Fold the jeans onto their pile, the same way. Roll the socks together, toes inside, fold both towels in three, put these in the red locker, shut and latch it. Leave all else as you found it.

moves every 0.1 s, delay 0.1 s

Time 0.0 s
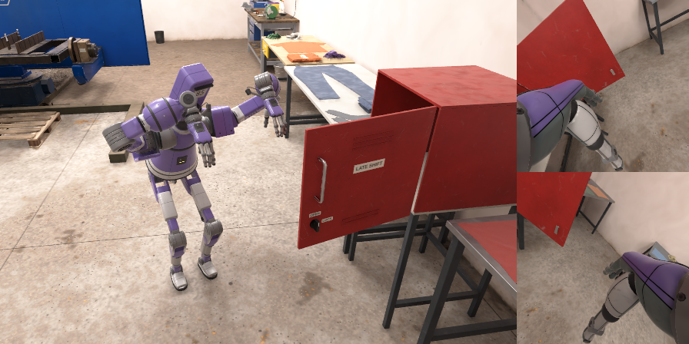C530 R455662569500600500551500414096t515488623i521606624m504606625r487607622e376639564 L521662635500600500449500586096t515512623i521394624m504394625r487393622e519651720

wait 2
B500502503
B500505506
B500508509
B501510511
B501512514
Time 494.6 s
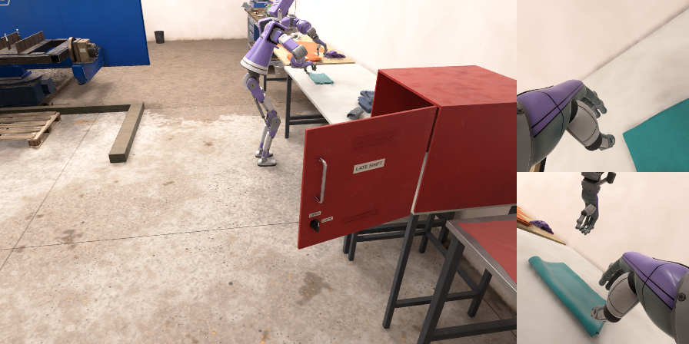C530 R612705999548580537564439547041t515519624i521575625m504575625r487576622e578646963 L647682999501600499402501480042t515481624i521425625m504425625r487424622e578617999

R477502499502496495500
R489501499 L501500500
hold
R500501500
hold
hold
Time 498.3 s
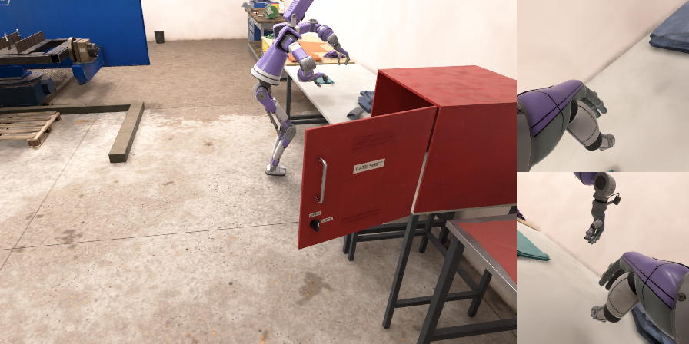C530 R629706968555577533566436540041t515519624i521575625m504575625r487576622e586648874 L679682999500600500400500493042t515481624i521425625m504425625r487424622e620616999

B510458490
B510459490
B510458490
B509458490
B509459490
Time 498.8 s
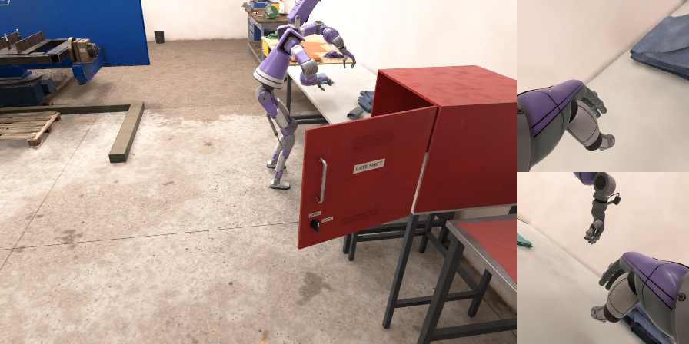C530 R633706943556577531567436537041t515519624i521575625m504575625r487576622e587648850 L686682999500600500400500496042t515481624i521425625m504425625r487424622e628616999

B509460490
B510460490
B510460490
B509460490
B508462491
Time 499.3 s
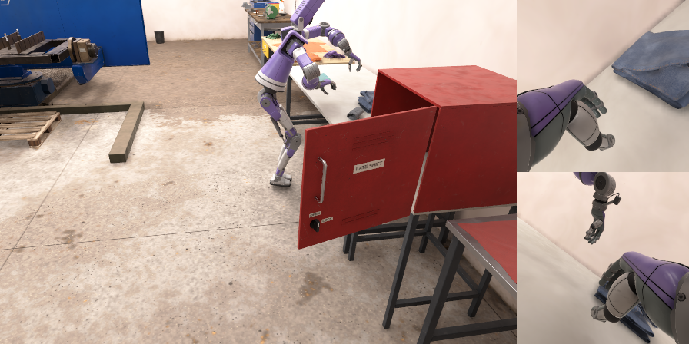C530 R637706918557577529568436535041t515519624i521575625m504575625r487576622e587648828 L691682974500600500400500500042t515481624i521425625m504425625r487424622e636616999

B508463491
B508464491
B508465492
B508466492
B508467492
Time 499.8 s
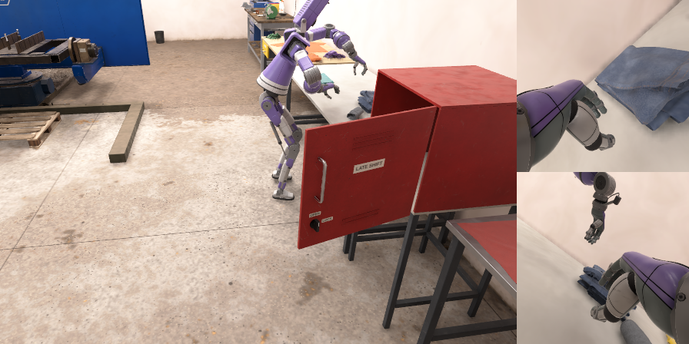C530 R639706896558577527570436532041t515519624i521575625m504575625r487576622e586648807 L695682950500600500400500503042t515481624i521425625m504425625r487424622e642616999

B508468492
B507469493
B507471493
B507473493
B506474494
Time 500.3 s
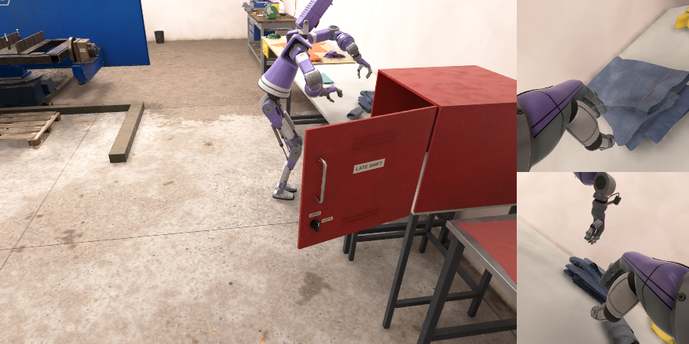C530 R640706877559577525570436530041t515519624i521575625m504575625r487576622e585648790 L698682929500600500400500506042t515481624i521425625m504425625r487424622e647616999

B505475494
B505477494
B505479495
B505481496
B504483496
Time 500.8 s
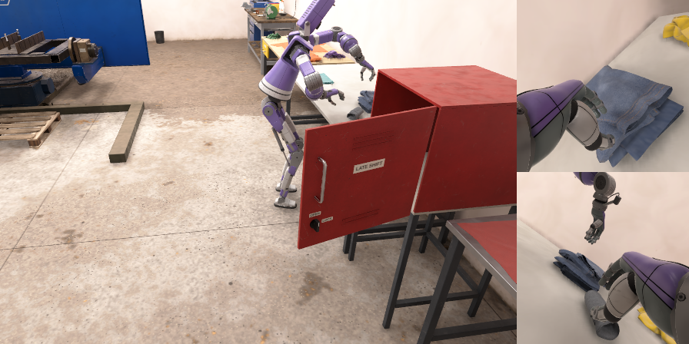C530 R640706862559577524571436529041t515519624i521575625m504575625r487576622e584648777 L699682914500600500400500508042t515481624i521425625m504425625r487424622e650616985

B504485496
B503487497
B503489497
B502490497
B502492498
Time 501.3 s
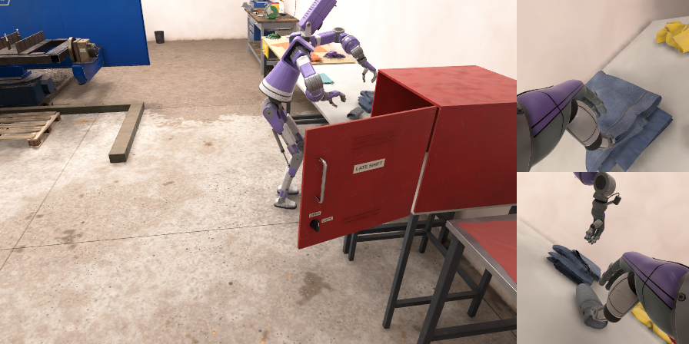C530 R641706854560577523571436528041t515519624i521575625m504575625r487576622e583648770 L700682905500600500400500510042t515481624i521425625m504425625r487424622e651616977

B501494499
B501497499
hold
B502498499
B505493497
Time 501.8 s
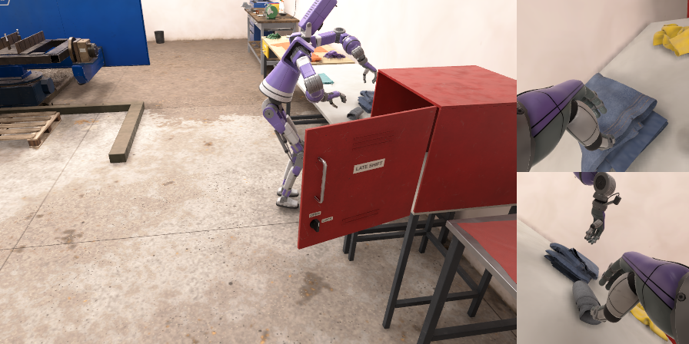C530 R641706852560577523572436528041t515519624i521575625m504575625r487576622e583648768 L701682902500600500400500510042t515481624i521425625m504425625r487424622e652616974

B510488495
L501500497 B515483493
B519479490
B522475488
B526472486
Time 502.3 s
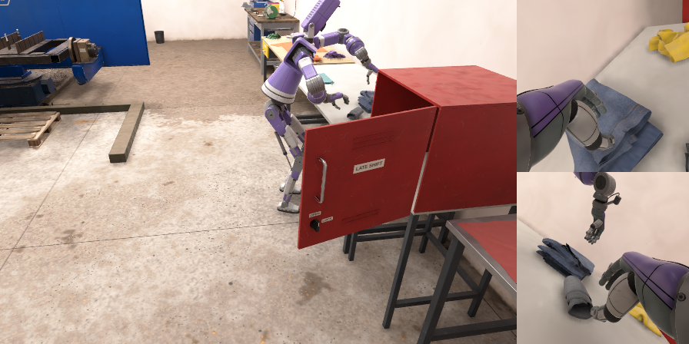C530 R645706840560577521572436526041t515519624i521575625m504575625r487576622e586648757 L706682889500600500401500513042t515481624i521425625m504425625r487424622e661616961

B528469485
B530466484
B532464483
B533462483
B533462482
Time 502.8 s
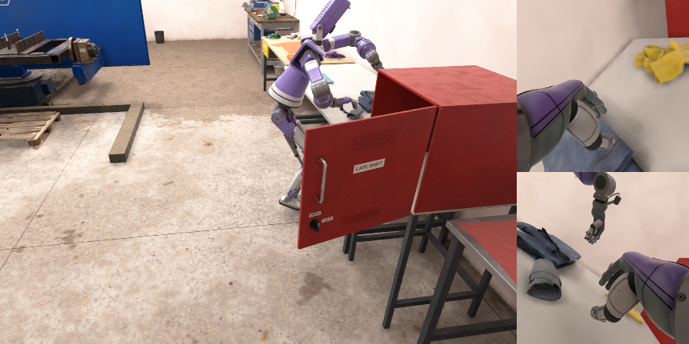C530 R655706815562577518574436521041t515519624i521575625m504575625r487576622e590648735 L719682860500600500402500518042t515481624i521425625m504425625r487424622e678616934

B534461482
B533463482
B532464483
B530466484
B528468485
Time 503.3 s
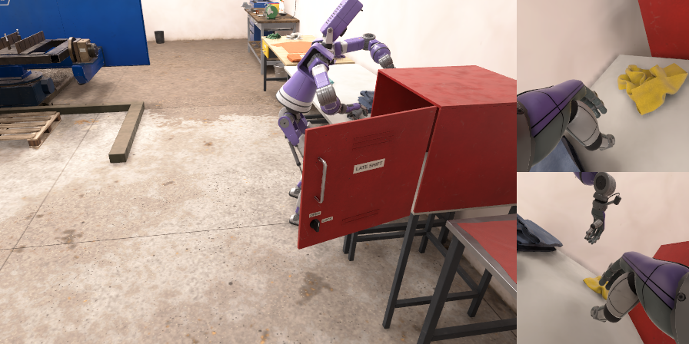C530 R664706786563577514575436517041t515519624i521575625m504575625r487576622e594648711 L730682827500600500403500525042t515481624i521425625m504425625r487424622e695616904

B525472487
B523475488
B519479490
B514484492
B510489495
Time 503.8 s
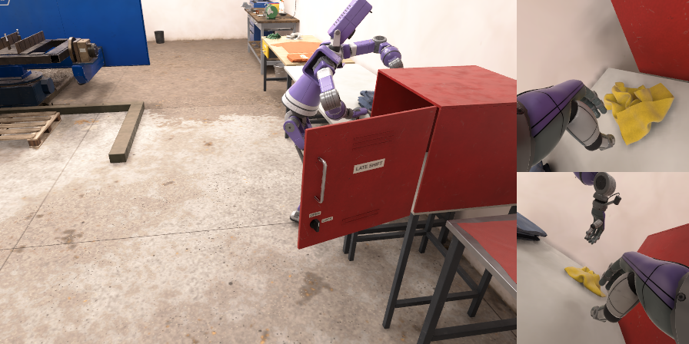C530 R669706766563577511576436513041t515519624i521575625m504575625r487576622e595648696 L737682804500600500404500529042t515481624i521425625m504425625r487424622e704616884

B506493497
hold
hold
hold
hold
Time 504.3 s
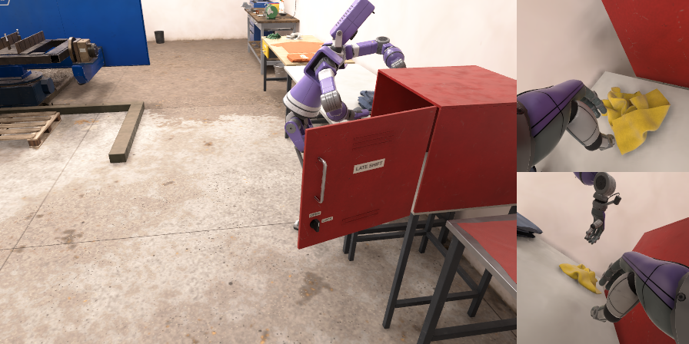C530 R669706763563577511576436513041t515519624i521575625m504575625r487576622e596648693 L738682800500600500405500530042t515481624i521425625m504425625r487424622e705616881

hold
L505507498501502502500
L510515498502503505500
L515522496503504507500
L519527495504506508500t500499500
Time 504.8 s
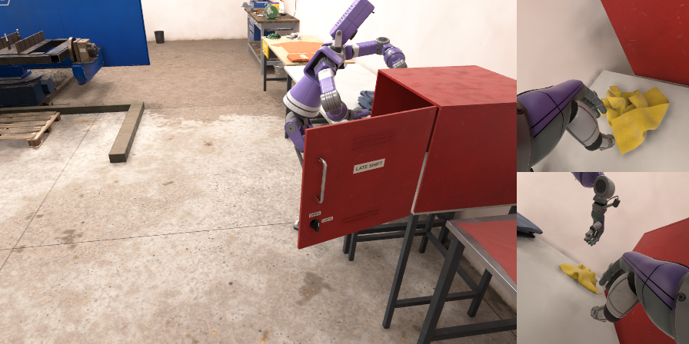C530 R669706763563577510576436513041t515519624i521575625m504575625r487576622e596648693 L741686800495600502406495533042t515481624i521425625m504425625r487424622e706619879

L520529495504506509500
L519528495504506509500
L519528495504506509500
L520529495504506509500r500501500e503516474
L520528495504506508500i500501500m500501500e502518470
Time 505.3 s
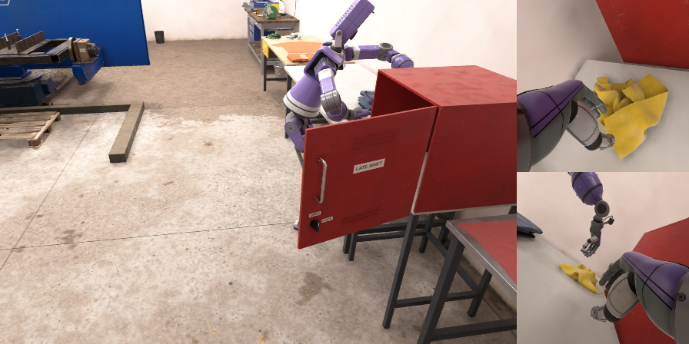C530 R669706763563577510576436513041t515519624i521575625m504575625r487576622e596648693 L750701797479597511412476542041t515481624i521425625m504425625r487424622e709627866

L519527495504506508500e500521467
L516523496503505506500
L512517498502504504500
L507508499501502502500
hold
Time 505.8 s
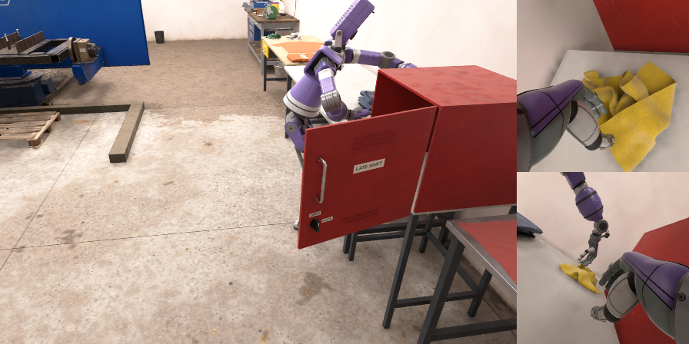C530 R669706763563577510576436513041t515519624i521575625m504575625r487576622e596648693 L758713796468593519420463548040t515481624i521426625m504426625r487425622e708636852

hold
hold
hold
L500506501501500501500m500499500
L499511502502500503500t500501500i500499500r500499500
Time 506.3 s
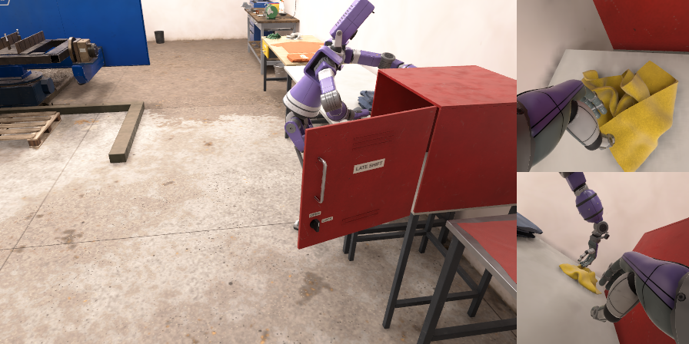C530 R669706763563577511576436513041t515519624i521575625m504575625r487576622e596648693 L758714796468593520421462548040t515481624i521426625m504426625r487425622e708637852

L499513501503500504500
L499513501503500504500t500502500i500498500m500499500r500498500
L499514501503500504500t500501500i500499500
L498512502502500504500t500499500i500501500m500501500r500502500
L497508502501500503500r500502500
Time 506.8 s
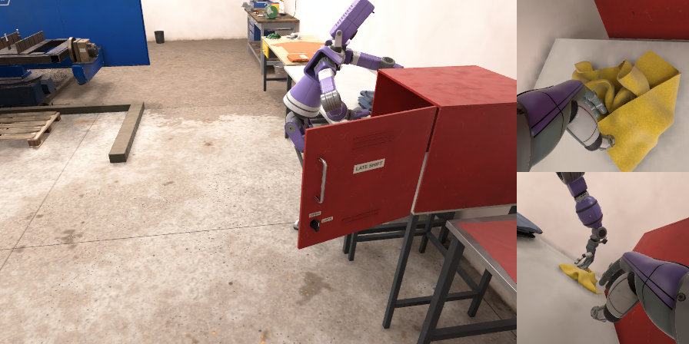C530 R669706763563577510576436513041t515519624i521575625m504575625r487576622e596648693 L757721797460589524424454546042t515482624i521425625m504425625r487424622e706643844

L496503503501500501500t500497500i500503500m500503500r500503500
L495501503501500501500t500495500m500501500r500505500
L496500503501500501500t500499500i500502500m500502500r500503500
L497499502t500498500i500502500r500505500
Lt501492498i500505499m500504499r500504500
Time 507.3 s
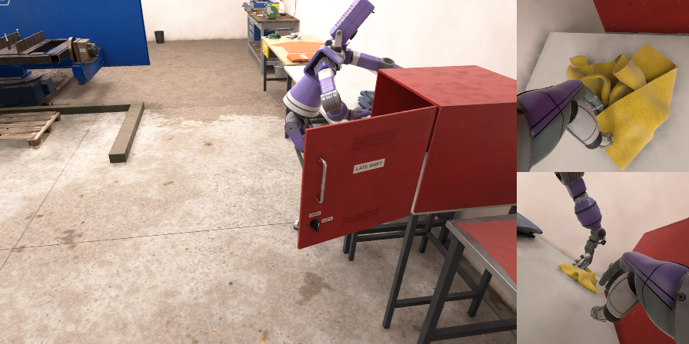C530 R669706763563577511576436513041t515519624i521575625m504575625r487576622e596648693 L755721798459588525425452545035t515478624i521428625m504428625r487430622e706643846

L500498500499500499500t500496500i500504500m500505500r500502500
L501498500t500497500i500502500m500501500r500502500
L500498500t499502501m500501500r500502500
L500498500t500498500i500504500m500505500r500504500
L500498500500500499500t500497500m500505500
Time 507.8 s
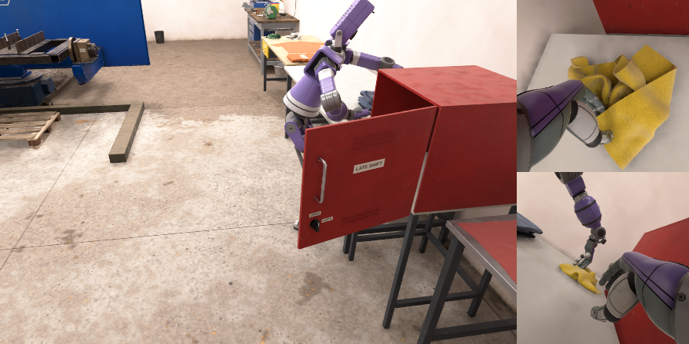C530 R669706763563577511576436513041t515519624i521575625m504575625r487576622e596648693 L755720798460588525424453545026t515474624i521433625m504432625r487435622e706642847

L500498500t500496500i500504500m500505500r500504500
L500498500t500497500i500504500m500504500
L500498500t500497500i500504500m500505500r500504500
L500498500t500497500i500505500
L500498500t500497500i500505500m500504500r500504500
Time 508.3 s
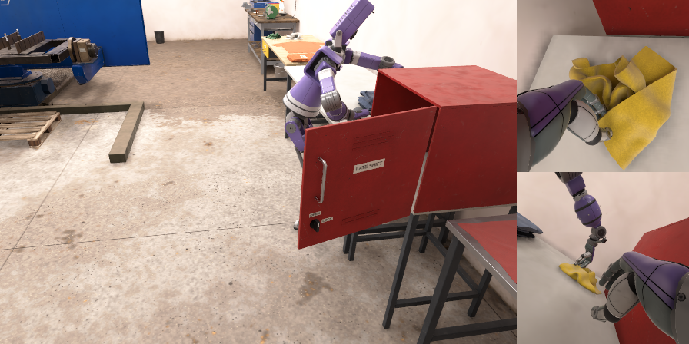C530 R669706763563577511576436513041t515519624i521575625m504575625r487576622e596648693 L755719798460588524424453545014t516468624i521439625m504440625r487440622e707641848

L500498500t499497500i500504500m500503500
Lt499496500
L500499501t500499500r500502500
Lt501495499i500504499m500502500r500506500
L500500500t500499500i500502500r500503500
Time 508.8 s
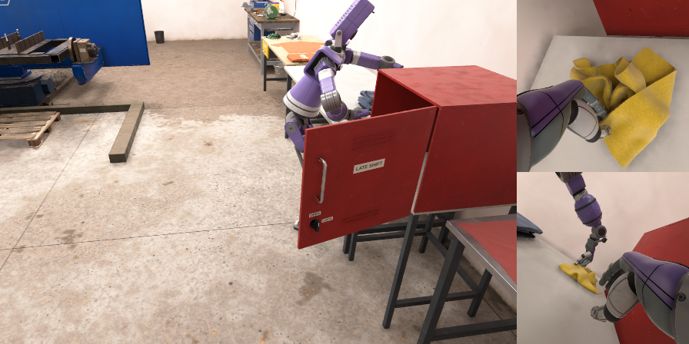C530 R669706763563577511576436513041t515519624i521575625m504575625r487576622e596648693 L755719798460588524424453545005t515464624i521444625m504444625r487445622e707640849

Lt500497500i500504500m500505500r500506499
Lt500497500i500504500m500505500r500506500
Lt500496500i500505500m500505500
Lt500495500i500506499m500506500
Lt500493499i500506498
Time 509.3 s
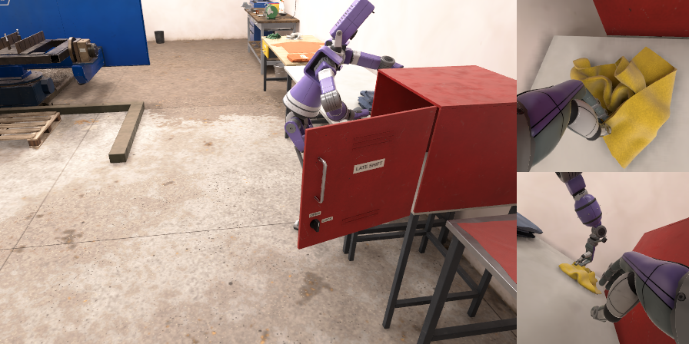C530 R669706763563577511576436513041t515519624i521575625m504575625r487576622e596648693 L755719798460588524424453545001t515464625i521448626m504449627r487453622e707641849

Lt501491497i499506498m500504498
Lt501482494i498511496m501506496
Lt502474490i498516494m501508495
hold
hold
Lm501509496
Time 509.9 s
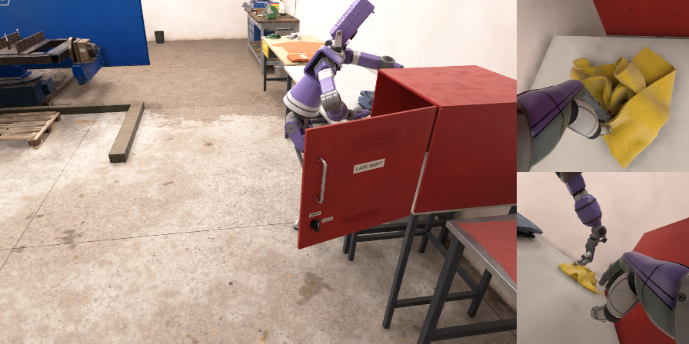C530 R669706763563577511576436513041t515519624i521575625m504575625r487576622e596648693 L755719798460588524424453545000t517462625i525451625m504451626r487453622e707641849

Lt501475490
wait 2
L499491500498500498500
L497482501497499495500e505482522
L496473502496498493500e505474530
L494469502495498492500e503475531
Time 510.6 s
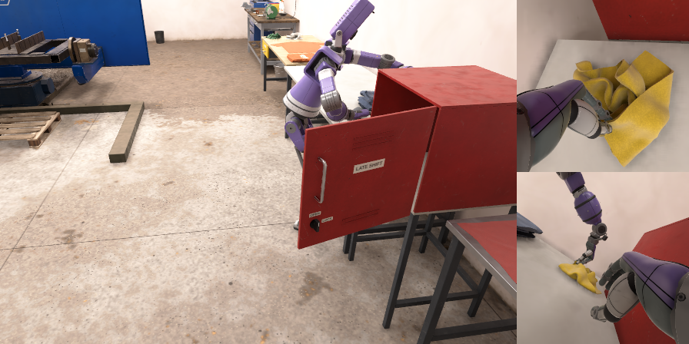C530 R669706763563577511576436513041t515519624i521575625m504575625r487576622e596648693 L755714798465591522421458546000t517463625i525451625m504451626r487453622e709634856

L494466502494499491500e501475532
L494465502494499491500
L494467502495498493500
L495466501496498494500
L494466502497498495500
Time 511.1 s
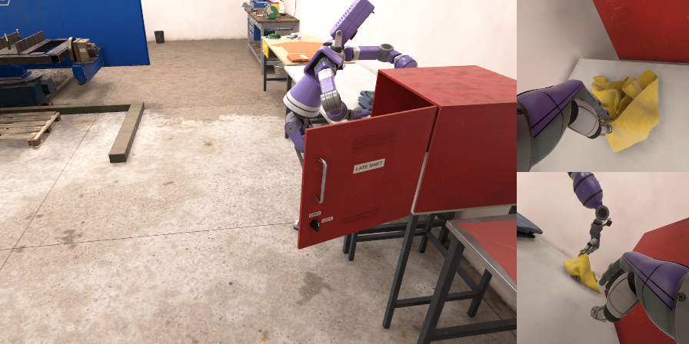C530 R669706763563577511576436513041t515519624i521575625m504575625r487576622e596648693 L752696799479597511415476547000t517462625i525451625m504451626r487453622e708623871

L494466502498498495500
L494467502498498495500e495481514
L494467502498498495500e495481512
L493467502497498495500e495483511
L493467502497498495500
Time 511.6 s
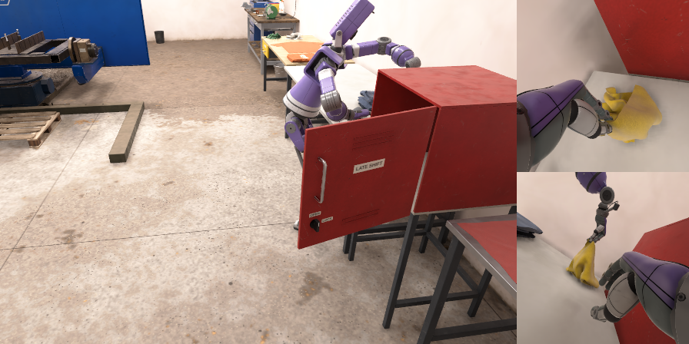C530 R669706763563577511576436513041t515519624i521575625m504575625r487576622e596648693 L749678800489599506411487544000t517462625i525451625m504451626r487453622e706613878

L493467502498498495500
L493467502498498495500
L492467502498498495500
L492468502498498495500
L492466502497498495500e492484510
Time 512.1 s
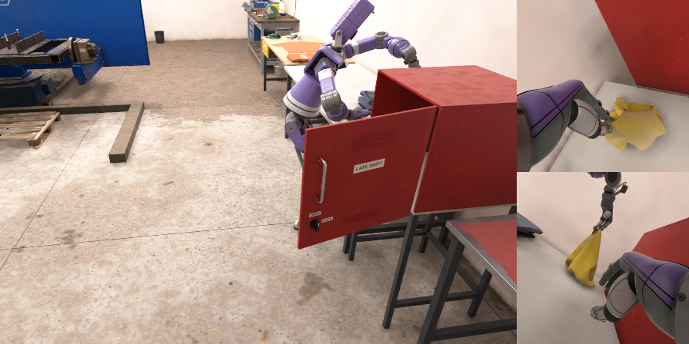C530 R669706763563577511576436513041t515519624i521575625m504575625r487576622e596648693 L745661800498600501409498541000t517462625i525451625m504451626r487453622e702607883

L491467502497498495500
L490468502498499495500
L490471502499499496500
L488468502499499497500
L487469501498499497500
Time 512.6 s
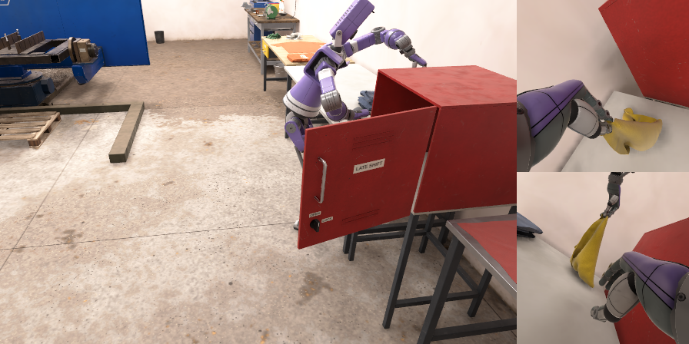C530 R669706763563577511576436513041t515519624i521575625m504575625r487576622e596648693 L741644801508600497408508539000t517462625i525451625m504451626r487453622e699600887

L485469501498499497500e492485504
L485469502499499496500t501475490e491484504
L484469501499499496500e491484503
L484470501499499497500
L483469501499500497500
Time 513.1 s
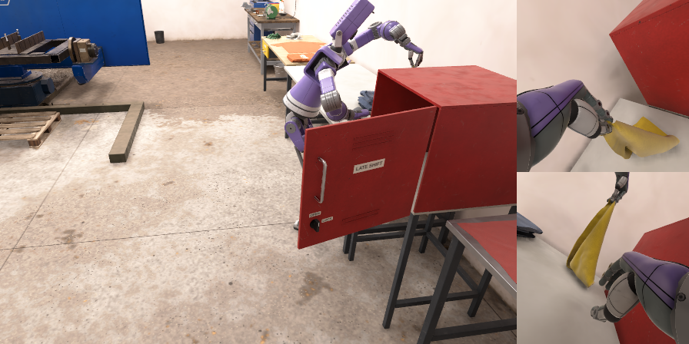C530 R669706763563577511576436513041t515519624i521575625m504575625r487576622e596648693 L733627802514599494408516537000t517462625i525451625m504452626r487453622e694592889

L484471502499500497500
L485469502498499496500
L485470502498499496500e497494499
L486469502499499496500e499496498
L488470503499499497500e500497496
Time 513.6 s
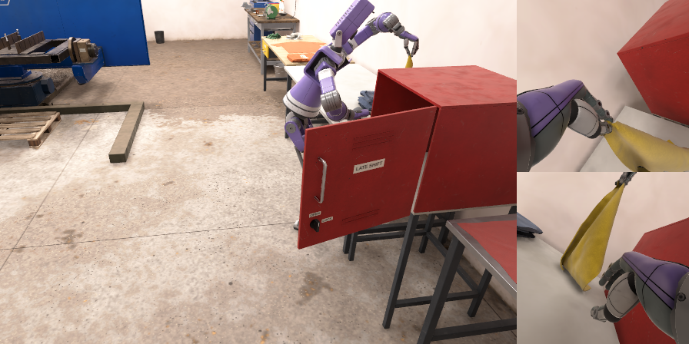C530 R669706763563577511576436513041t515519624i521575625m504575625r487576622e596648693 L725611803521597491409523535000t517462625i525451625m504452626r487453622e692588889

L488470503499500496500e498495497
L488469503498500496500e494491499
L489468503498500496500e494490498
L490468504499500495500e498494496
L490468504499500495500e498494497
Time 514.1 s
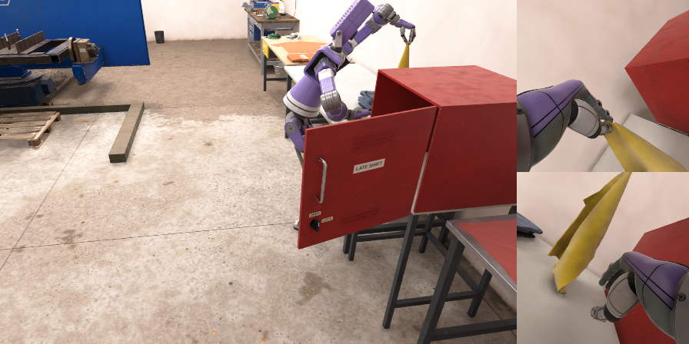C530 R669706763563577511576436513041t515519624i521575625m504575625r487576622e596648693 L719594805529595489411531534000t517462625i525451625m504452626r487453622e690584888

L491470504498500496500e495491497
L492475503498500497500
L494481503499500497500
L497490502
hold
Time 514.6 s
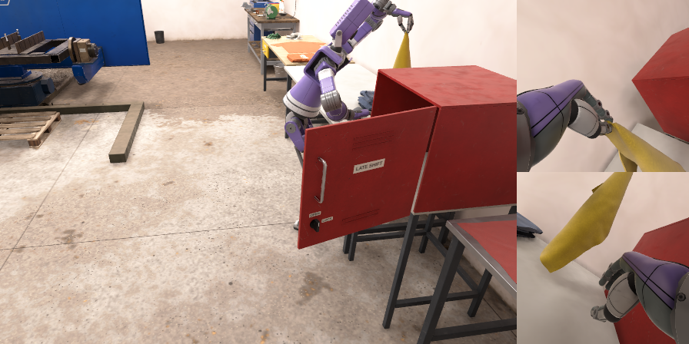C530 R669706763563577511576436513041t515519624i521575625m504575625r487576622e596648693 L715581807535593487413537533000t517462625i525451625m504452626r487453622e688581887

hold
hold
hold
hold
hold
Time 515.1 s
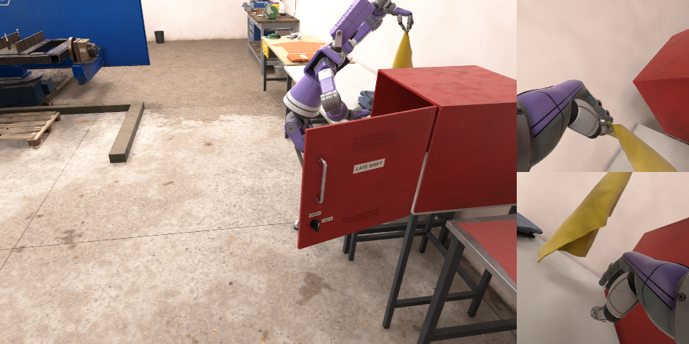C530 R669706763563577511576436513041t515519624i521575625m504575625r487576622e596648693 L715580807535593487413537533000t517462625i525451625m504452626r487453622e688581887

hold
hold
hold
hold
hold
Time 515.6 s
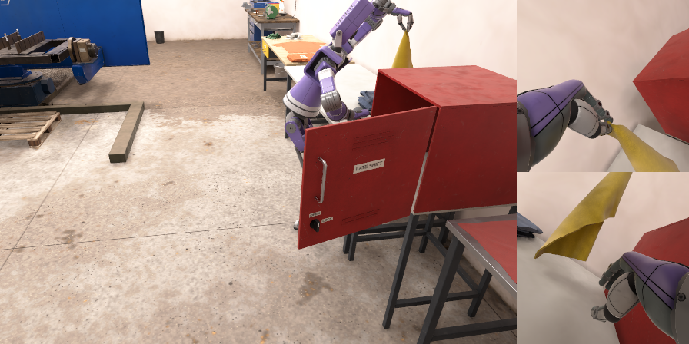C530 R669706763563577511576436513041t515519624i521575625m504575625r487576622e596648693 L715581807535593487413537533000t517462625i525451625m504452626r487453622e688581887

hold
hold
hold
hold
hold
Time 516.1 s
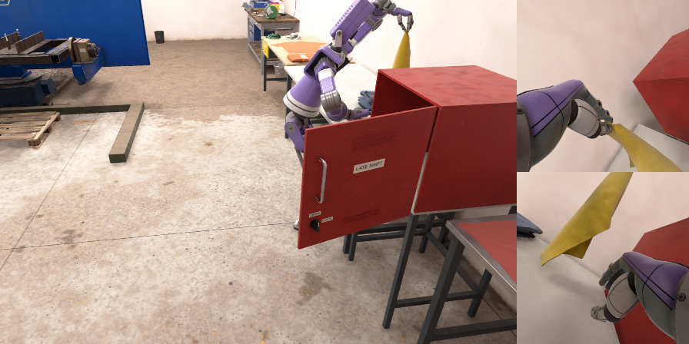C530 R669706763563577511576436513041t515519624i521575625m504575625r487576622e596648693 L715581807535593487413537533000t517462625i525451625m504452626r487453622e688581887

hold
hold
hold
hold
hold
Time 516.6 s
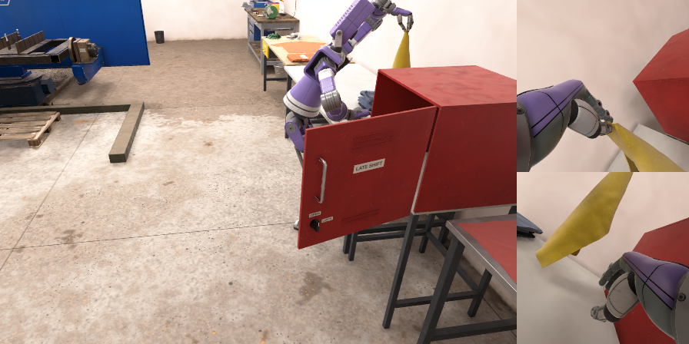C530 R669706763563577511576436513041t515519624i521575625m504575625r487576622e596648693 L715581807535593487413537533000t517462625i525451625m504452626r487453622e688581887

hold
hold
hold
hold
hold
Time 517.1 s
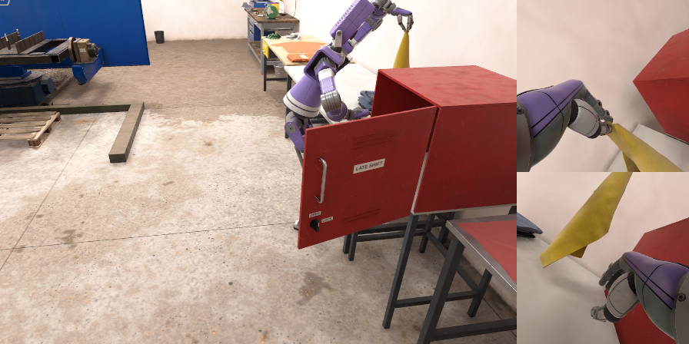C530 R669706763563577511576436513041t515519624i521575625m504575625r487576622e596648693 L715581807535593487413537533000t517462625i525451625m504452626r487453622e688581887

hold
hold
hold
hold
hold
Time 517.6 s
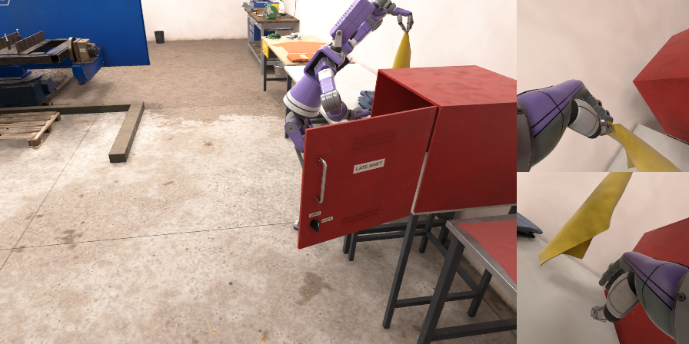C530 R669706763563577511576436513041t515519624i521575625m504575625r487576622e596648693 L715581807535593487413537533000t517462625i525451625m504452626r487453622e688581887

hold
hold
hold
hold
hold
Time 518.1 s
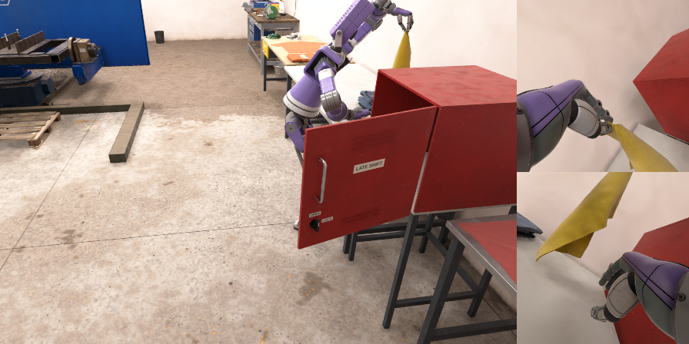C530 R669706763563577511576436513041t515519624i521575625m504575625r487576622e596648693 L715581807535593487413537533000t517462625i525451625m504452626r487453622e688581887

hold
hold
hold
hold
hold
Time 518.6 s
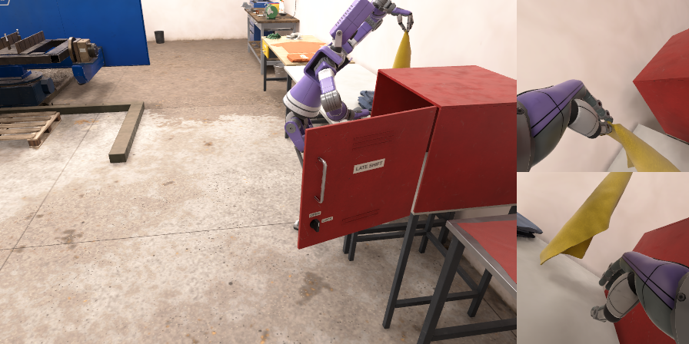C530 R669706763563577511576436513041t515519624i521575625m504575625r487576622e596648693 L715581807535593487413537533000t517462625i525451625m504452626r487453622e688581887

hold
hold
hold
hold
hold
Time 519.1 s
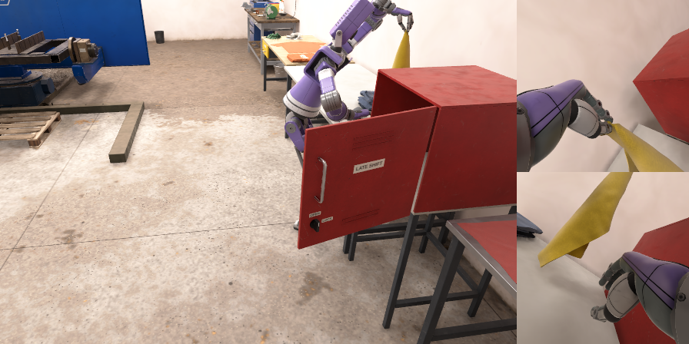C530 R669706763563577511576436513041t515519624i521575625m504575625r487576622e596648693 L715581807535593487413537533000t517462625i525451625m504452626r487453622e688581887

hold
hold
hold
hold
hold
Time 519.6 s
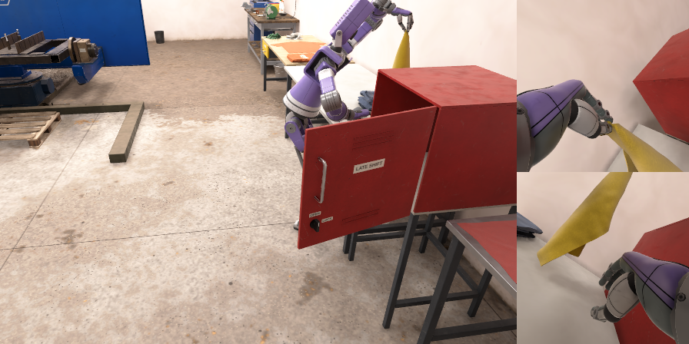C530 R669706763563577511576436513041t515519624i521575625m504575625r487576622e596648693 L715581807535593487413537533000t517462625i525451625m504452626r487453622e688581887

hold
hold
hold
hold
hold
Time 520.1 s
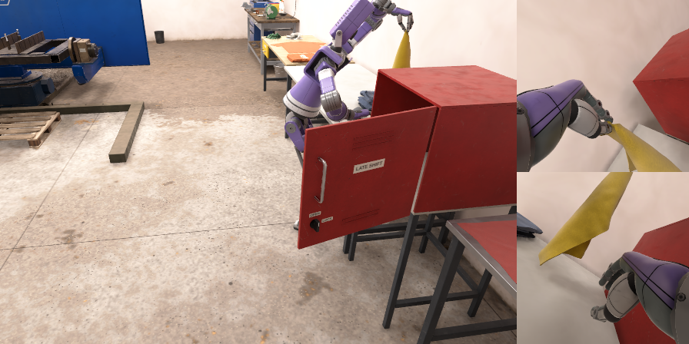C530 R669706763563577511576436513041t515519624i521575625m504575625r487576622e596648693 L715581807535593487413537533000t517462625i525451625m504452626r487453622e688581887

hold
hold
hold
hold
hold
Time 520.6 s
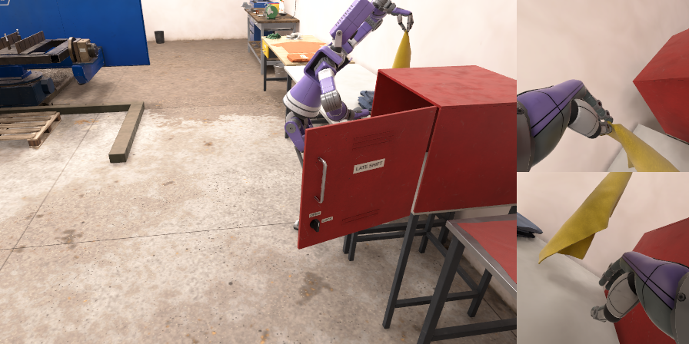C530 R669706763563577511576436513041t515519624i521575625m504575625r487576622e596648693 L715581807535593487413537533000t517462625i525451625m504452626r487453622e688581887

hold
hold
hold
hold
hold
